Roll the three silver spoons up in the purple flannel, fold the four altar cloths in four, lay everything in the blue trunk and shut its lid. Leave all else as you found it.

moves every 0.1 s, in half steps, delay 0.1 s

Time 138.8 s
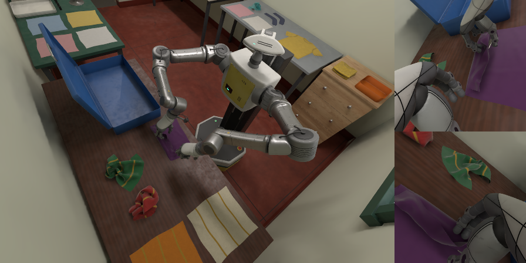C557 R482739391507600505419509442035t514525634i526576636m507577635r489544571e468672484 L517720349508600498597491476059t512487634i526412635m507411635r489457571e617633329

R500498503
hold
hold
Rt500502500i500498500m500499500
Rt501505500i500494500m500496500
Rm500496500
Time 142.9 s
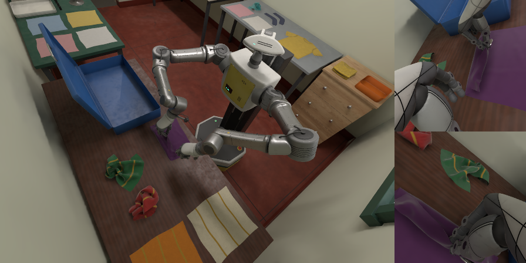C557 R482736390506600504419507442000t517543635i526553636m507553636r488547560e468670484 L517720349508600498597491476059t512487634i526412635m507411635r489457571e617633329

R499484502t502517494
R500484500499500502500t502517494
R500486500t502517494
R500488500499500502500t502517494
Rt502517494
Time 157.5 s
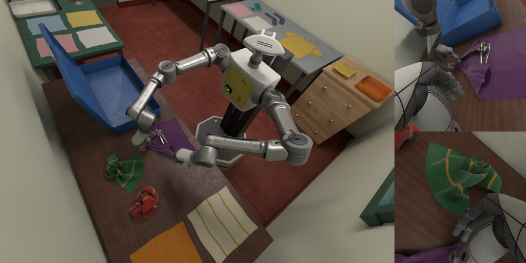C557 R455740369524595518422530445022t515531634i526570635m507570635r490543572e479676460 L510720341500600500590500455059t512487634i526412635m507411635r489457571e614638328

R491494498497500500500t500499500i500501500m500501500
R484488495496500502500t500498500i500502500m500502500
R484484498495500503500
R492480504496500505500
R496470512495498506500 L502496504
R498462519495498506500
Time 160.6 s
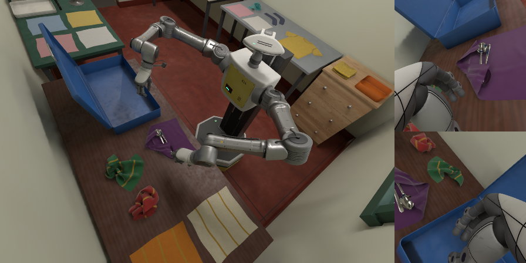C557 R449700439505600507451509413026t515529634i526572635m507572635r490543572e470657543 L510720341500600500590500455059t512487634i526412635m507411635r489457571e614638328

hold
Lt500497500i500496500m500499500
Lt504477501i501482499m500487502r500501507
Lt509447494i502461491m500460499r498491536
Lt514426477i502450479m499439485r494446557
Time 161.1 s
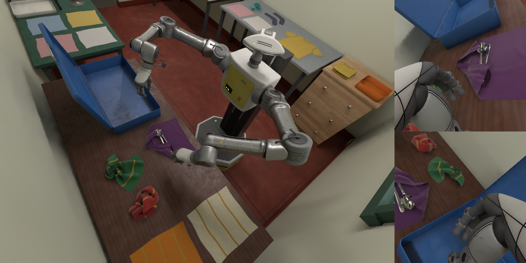C557 R449700439505600507451509413026t515529634i526572635m507572635r490543572e470657543 L510720341500600500590500455056t514474635i526399635m507403637r489458577e614638328

Lt514434468i502456473m498446479r492399533
Lt510456470i501475481m498470482r494399495
Lt505481484i501487488m499487488
Li500497497m500496496r500481484
Lt500502501i501507507m500524515r501507505
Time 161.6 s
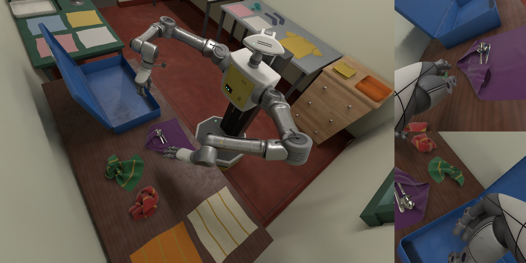C557 R449700439505600507451509413026t515529634i526572635m507572635r490543572e470657543 L510720341500600500590500455037t530396602i529346606m505339615r481346609e614638328

Lt498509502i502516515m500587516r503559524
Lt497516501i502529521m501613473r507605497
Lt497516502i502523515m501583441r507597451
Lt498511501m501531446r509551437
Lt499506501i500508504r502510462
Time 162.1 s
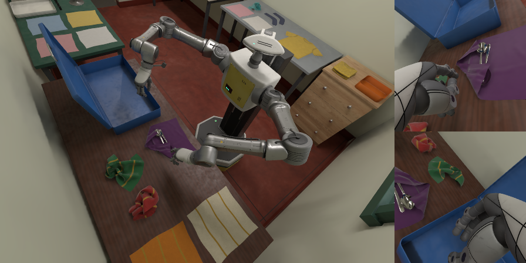C557 R449700439505600507451509413026t515529634i526572635m507572635r490543572e470657543 L510720341500600500590500455000t528411603i531375628m506457585r490458589e614638328

Lt500502499m500500494
Lr499499494
L489502517502498501500t500501501m500500497
L465510544506494502500t500501500e453494511
L448516563509490502500
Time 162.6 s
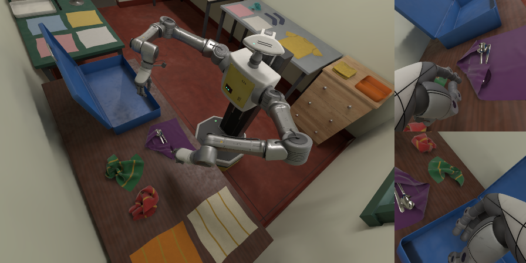C557 R449700439505600507451509413026t515529634i526572635m507572635r490543572e470657543 L508721344499600501590501457000t527414603i531381631m505457575r489460564e610638328

L444518568508490503500m500500497
L451520563508490503500
L456522559508492503500e433490526
L461522553506494502500m501500497
L463522547505494504500
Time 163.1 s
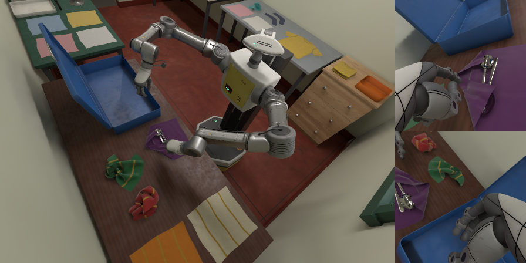C557 R449700439505600507451509413026t515529634i526572635m507572635r490543572e470657543 L494726360498600508593505464000t527415602i531381631m505457573r489460564e593634335

L469524539503494502500
L474524536
L478524531502498501500m500500497e437480547
L483526525
L487528520e442486551
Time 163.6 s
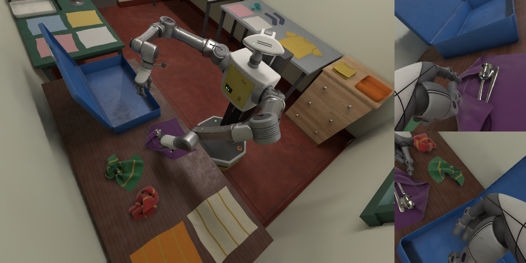C557 R449700439505600507451509413026t515529634i526572635m507572635r490543572e470657543 L486733369497599511594506468000t527415602i531381631m506456572r489460564e578628347

L489528517e448498543
L490528515e456506534
L494528511
L498526509
L499524507
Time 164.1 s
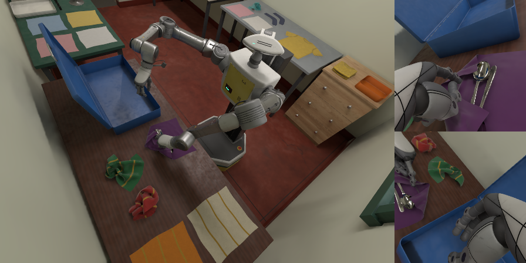C557 R449700439505600507451509413026t515529634i526572635m507572635r490543572e470657543 L483741373497599511594507468000t527415602i531381631m506456571r489460564e567627357

L501522506
L500522503
L502516501
hold
L503500502
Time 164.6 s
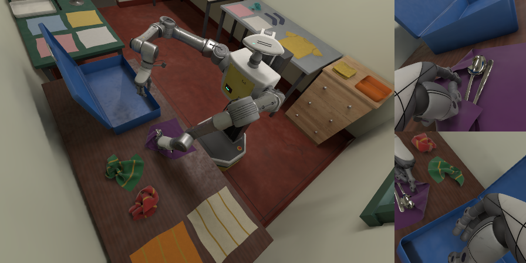C557 R449700439505600507451509413026t515529634i526572635m507572635r490543572e470657543 L482746374497599510594507468000t527415602i531381631m506456571r489460564e563630359

hold
hold
hold
hold
L506500499
hold
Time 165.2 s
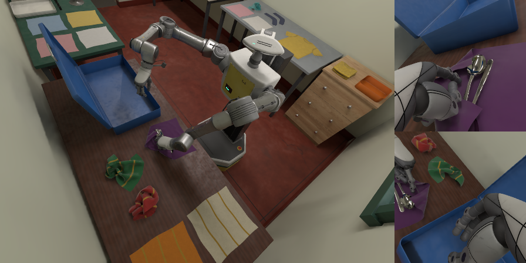C557 R449700439505600507451509413026t515529634i526572635m507572635r490543572e470657543 L482746374497599510594507468000t527415602i531381631m506456571r489460564e563629359

hold
hold
L499498507
L494498513
L489498517
L490498515
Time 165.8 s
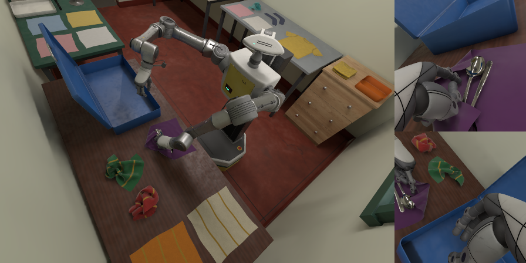C557 R449700440505600507451509413026t515529634i526572635m507572635r490543572e470657543 L481746376497599510594507468000t527415602i531381631m506456571r489460564e561629361

L490498515
L490498513
L490498513
L490498513
L489498511
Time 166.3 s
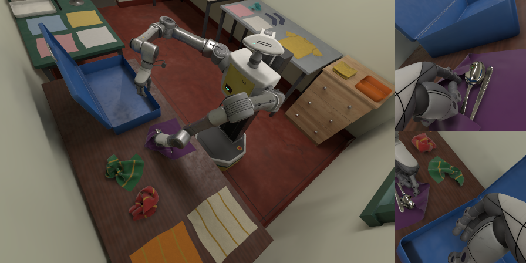C557 R449700439505600507451509413026t515529634i526572635m507572635r490543572e470657543 L478746379497599510594507468000t527415602i531381631m506456571r489460564e558630364

L487498510
L487498507
L485498506
L483498505
L483498505
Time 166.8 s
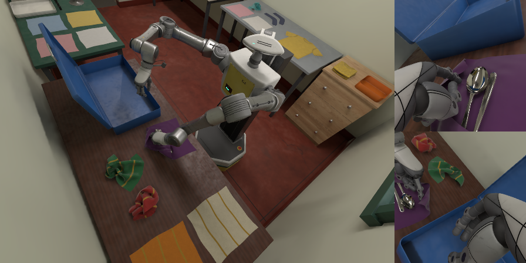C557 R449700439505600507451509413026t515529634i526572635m507572635r490543572e470657543 L473746381497599510594507468000t527415602i531381631m506456571r489460564e557632364

L485498503
L485498503
L485498503
L485498506
L485498506
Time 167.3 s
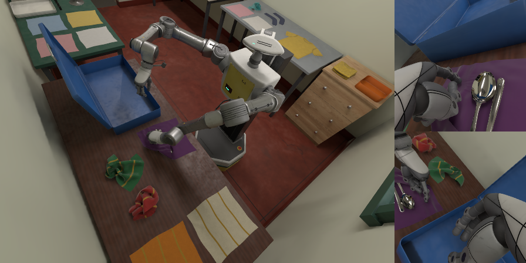C557 R449700439505600507451509413026t515529634i526572635m507572635r490543572e470657543 L468746382497599510594506468000t527415602i531381631m506456571r489460564e557637362

L485498506
L485498503
L485498503
L485498503
L485498503
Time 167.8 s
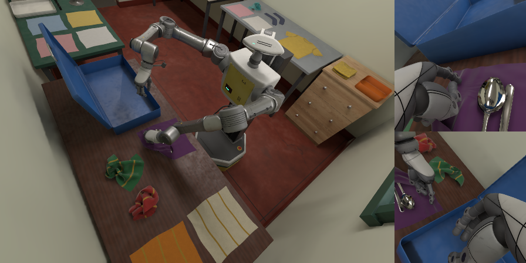C557 R449700439505600507451509413026t515529634i526572635m507572635r490543572e470657543 L463746383497599510594506468000t527415602i531381631m506456571r489460564e557643358

L486498504
L486498504
L485498503
L485498503
L486498502
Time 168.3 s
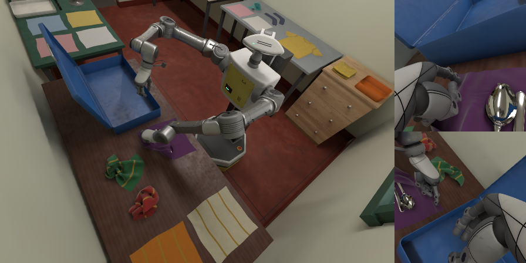C557 R449700439505600507451509413026t515529634i526572635m507572635r490543572e470657543 L458746384497599510594506468000t527415602i531381631m506456571r489460564e557650356

L483496502
L483494502
L483492502
L486490502
L492490501
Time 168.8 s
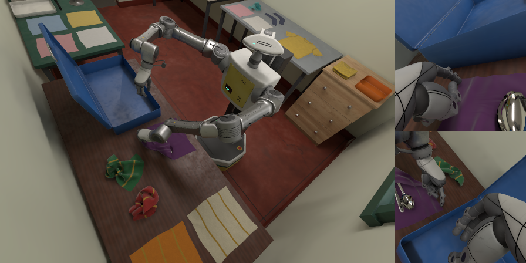C557 R449700439505600507451509413026t515529634i526572635m507572635r490543572e470657543 L453745384497599511594507468000t527415602i531381631m506456571r489460564e556656356

L497488500
L500486500
L503484500
L504482501
L506480499
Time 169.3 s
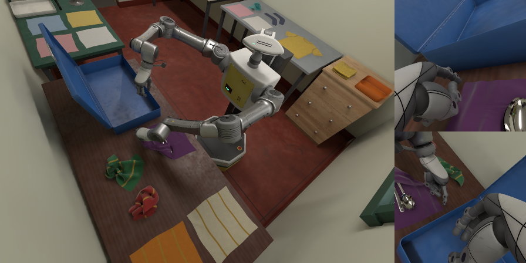C557 R449700439505600507451509413026t515529634i526572635m507572635r490543572e470657543 L452742384496599511594507468000t527415602i531381631m506456571r489460564e556655355

L508480499
L510480497
L508478496e506490499
L509474495
L511474496
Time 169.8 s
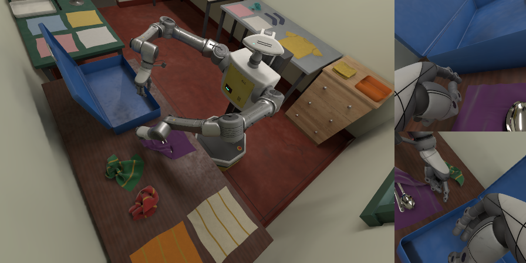C557 R449700439505600507451509413026t515529634i526572635m507572635r490543572e470657543 L454737383496599510594507468000t527415602i531381631m506456571r489460564e558650355

L510484497
hold
hold
L503498500
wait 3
L504496498
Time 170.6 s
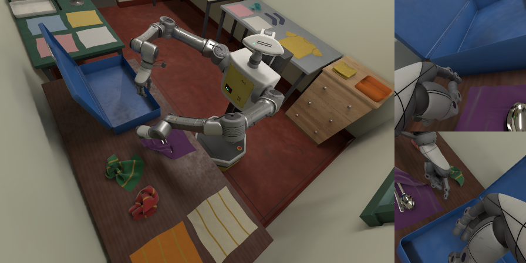C557 R449700439505600507451509413026t515529634i526572635m507572635r490543572e470657543 L454735382497599511594507468000t527415602i531381631m506456571r489460564e559649354

hold
hold
hold
Le501520493
Le508540481
L504500501e510554475
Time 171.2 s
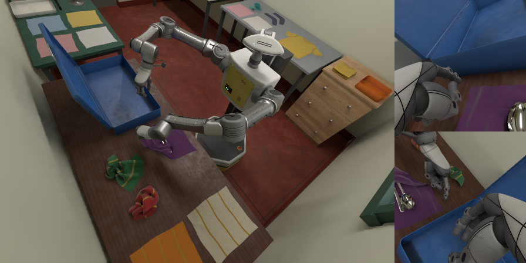C557 R449700440505600507451509413026t515529634i526572635m507572635r490543572e470657543 L454734382497599510594507468000t527415602i531381631m506456571r489460564e560652352

Le514564473
Le511570476
L510496500499496502500e519554476
L529494502496486502500
L546492506493478502500
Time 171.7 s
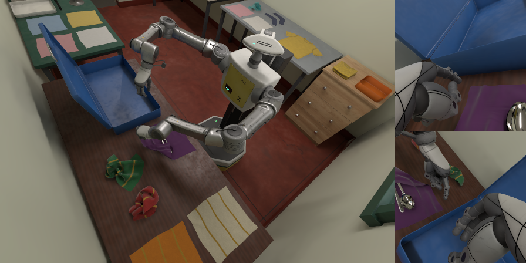C557 R449700439505600507451509413026t515529634i526572635m507572635r490543572e470657543 L455734382496599509595507470000t527415602i531381631m506456571r489460564e565663345

L555492508492474501500
L552494508493474499500
L548496507494474501500
L542496508494472501500
L541496507493472499500e507506495
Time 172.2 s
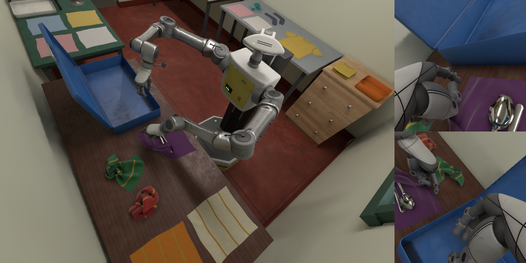C557 R449700439505600507451509413026t515529634i526572635m507572635r490543572e470657543 L468733383494600501600506492000t527415602i531381631m506456571r489460564e573663338

L538496510491474498500e499498502
L534496512491474498500e493498505
L530498511493472499500e488500509
L527498511493472499500
L524500511492474497500
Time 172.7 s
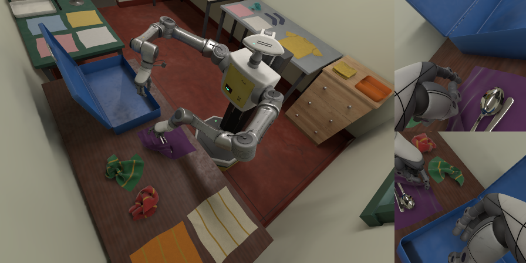C557 R449700440505600507451509413026t515529634i526572635m507572635r490543572e470657543 L476733385495600493598507518000t527415602i531381631m506456571r489460564e572662339

L520502513492472494500
L517504514491468495500
L518508516491466495500
L516510515491466495500
L514512514492466494500
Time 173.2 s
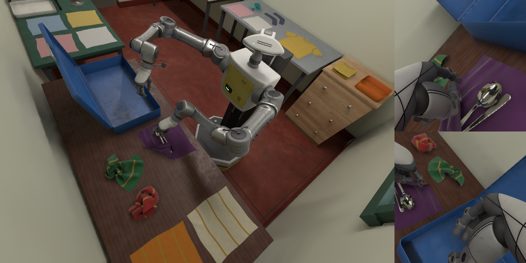C557 R449700440505600507451509413026t515529634i526572635m507572635r490543572e470657543 L481734389501599486590506544000t527415602i531381631m506456571r489460564e564662346

L513516513492470494500e460506537
L511518511494474495500e464506536
L508518509494480498500
L506516505497490498500
L506518499498496499500
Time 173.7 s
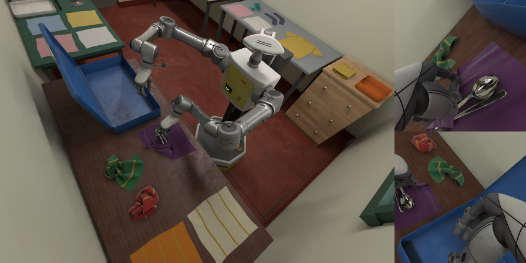C557 R449700440505600507451509413026t515529634i526572635m507572635r490543572e470657543 L484738391508598481577506563000t527415602i531381631m506456571r489460564e557664353

L505520497
L507522498
L507522495
L507518495
L505510497
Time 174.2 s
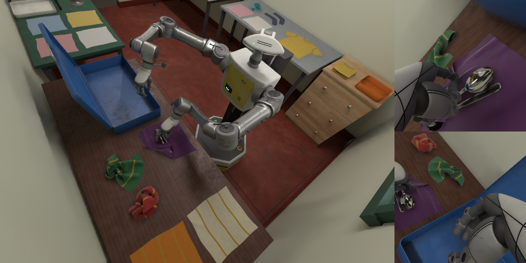C557 R449700439505600507451509413026t515529634i526572635m507572635r490543572e470657543 L484744391509598481577506564000t527415602i531381631m506456571r489460564e557668352

hold
hold
L506496492
L512496484
L515498481
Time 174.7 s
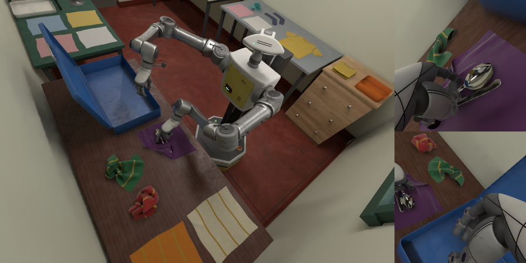C557 R449700440505600507451509413026t515529634i526572635m507572635r490543572e470657543 L486745389509598481577506564000t527415602i531381631m506456571r489460564e558669351

L514498483
L514498483
L514498483501498498500e510492490
L512498481
L512496481
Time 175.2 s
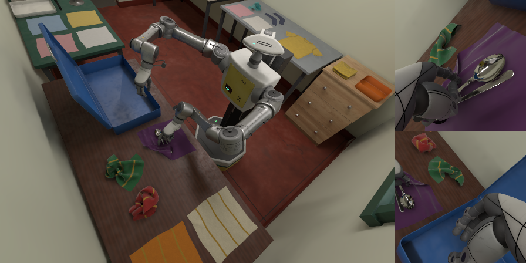C557 R449701440505600507451509413026t515529634i526572635m507572635r490543572e470657543 L488745384510598481576505564000t527415602i531381631m506456571r489460564e562667348

L512498481
L512498481
L510498480
L510498480
L509498479
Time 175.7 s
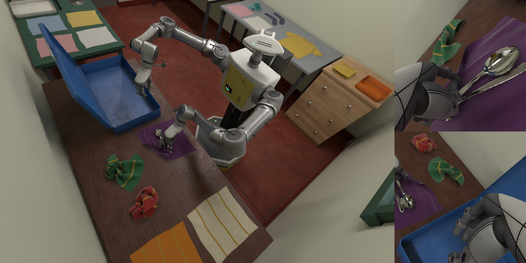C557 R449700439505600507451509413026t515529634i526572635m507572635r490543572e470657543 L491745379510598481576505564000t527415602i531381631m506456571r489460564e565667344

L509498479
L508498481
L506498479
L506498479
L506498479
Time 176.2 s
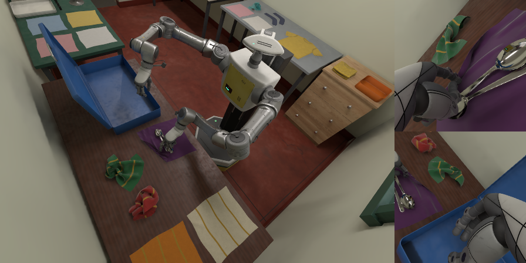C557 R449700439505600507451509413026t515529634i526572635m507572635r490543572e470657543 L492745374510598481576505564000t527415602i531381631m506456571r489460564e569667341

L506498479
L505498478
L503498480e505492497
Re497506495 L502498481e508494496
L500498480
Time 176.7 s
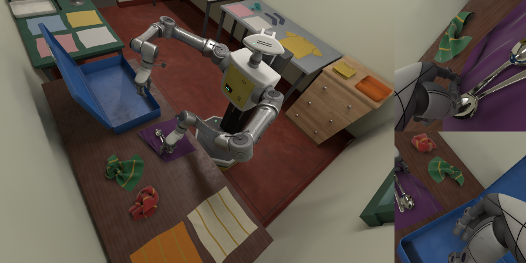C557 R449700439505600507451509413026t515529634i526572635m507572635r490543572e470657543 L492744369510598481576505564000t527415602i531381631m506456571r489460564e572665339

L502502478
L497496478
L500498480
L501498488
hold
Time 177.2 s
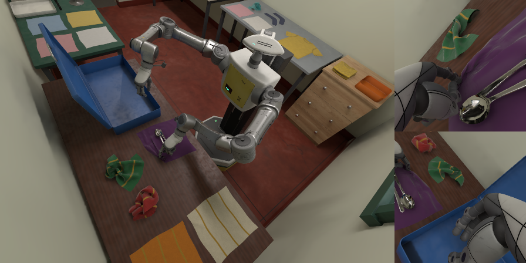C557 R449700439505600507451509413026t515529634i526572635m507572635r490543572e470658543 L492745364510598481576505564000t527415602i531381631m506456571r489460564e574666338

hold
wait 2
L500498490
L498498483
L499498479
L499498479
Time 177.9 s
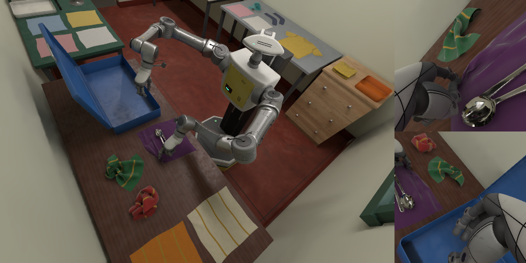C557 R449700439505600507451509413026t515529634i526572635m507572635r490543572e470658543 L491745361510598481576505564000t527415602i531381631m506456571r489460564e575666337

L497498478
L497498478
L497498478
L496498476
L494498475
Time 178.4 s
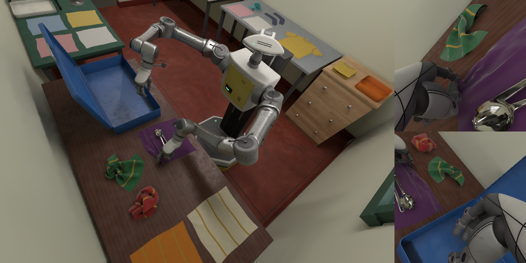C557 R449700439505600507451509413026t515529634i526572635m507572635r490543572e470658543 L490745355510598481576505564000t527415602i531381631m506456571r489460564e577666336

L494496475e500496500
L496496476
L497496478
L499500479
L499498482
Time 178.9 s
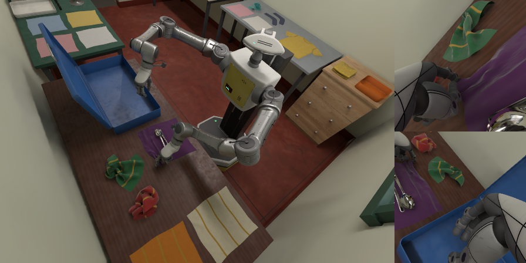C557 R449700439505600507451509413026t515529634i526572635m507572635r490543572e470657543 L488744349510598481576505565000t527415602i531381631m506456571r489460564e578665335

L501498488
L503496490
L505494494
L507490495
L507486495
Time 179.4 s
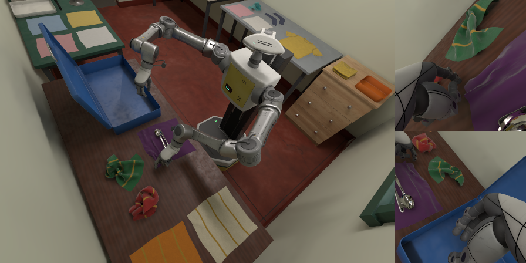C557 R449700439505600507451509413026t515529634i526572635m507572635r490543572e470657543 L488743347510598481576505564000t527415602i531381631m506456571r489460564e580665334

L505482494
L507480495
L505476497
L504472498
L504470498
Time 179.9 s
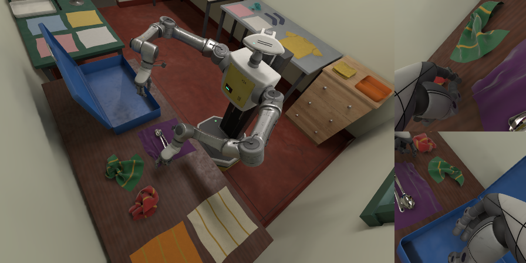C557 R449700439505600507451509413026t515529634i526572635m507572635r490543572e470657543 L489738345510598481576505564000t527415602i531381631m506456571r489460564e581662333

L504472498e500482503
L504472498e499478504
L503480500e502488501
L503490500
hold
